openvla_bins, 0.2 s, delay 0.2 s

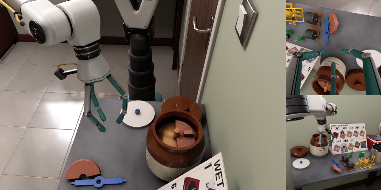R -99 77 651, 15 85 50, 39 -52 76, 45, tips 0 -29 199, 25 15 199, -25 14 199. Camera 703, -2 -70 -72

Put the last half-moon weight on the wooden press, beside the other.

125 131 130 125 126 125 65 128 128 128 128 128 128 128 128 128
